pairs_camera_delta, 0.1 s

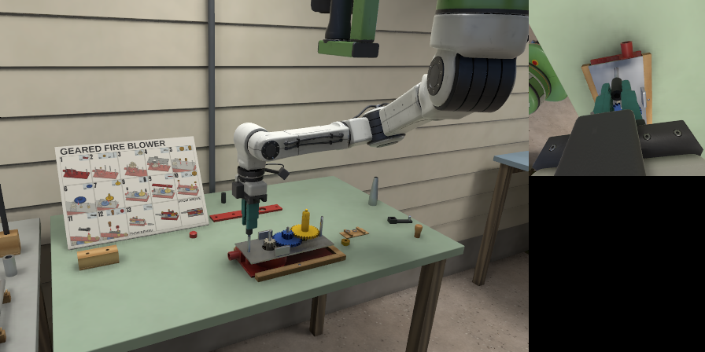R -39 121 1082, -4 94 33, -45 -31 84, 17. Base. Camera 609, 4 -94 -33

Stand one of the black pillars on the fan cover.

position x=+0 y=+6 z=+2 rotation rx=+0.1 ry=+0.0 rz=+0.0 grip=-9 | base forward=+0 left=+0 turn_left=+0.0
